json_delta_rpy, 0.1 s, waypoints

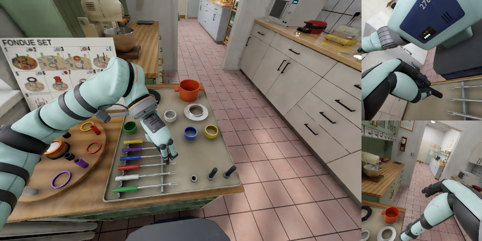R 398 -222 497, 35 42 -84, 92 -33 22, 81, tips 13 -10 103, 18 89 104, 3 90 105. L 337 7 130, -16 -14 -98, 76 62 -21, 4, tips 13 -31 104, 20 -45 105, 6 -49 105. Base. Head -6 36. Camera 198 -10 426, 64 -9 -76, -11 -99 3

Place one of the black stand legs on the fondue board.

{"right": {"position": {"x": -0.2, "y": -0.8, "z": -0.1}, "rotation": {"roll": 0.0, "pitch": -0.2, "yaw": 0.1}, "index": {"index_x": 0.0, "index_y": -0.1, "index_z": 0.0}}, "left": {"position": {"x": 33.6, "y": 78.4, "z": 13.2}, "rotation": {"roll": -0.2, "pitch": 0.0, "yaw": 17.7}, "grip": 0.00, "thumb": {"thumb_x": 0.8, "thumb_y": -9.8, "thumb_z": -3.2}, "index": {"index_x": -1.3, "index_y": 3.6, "index_z": -1.1}, "middle": {"middle_x": -0.3, "middle_y": 5.3, "middle_z": -2.2}}, "base": {"forward": 0.9, "left": -0.7, "turn_left": 0.0}, "head": {"pan": 0.3, "tilt": 0.5}}
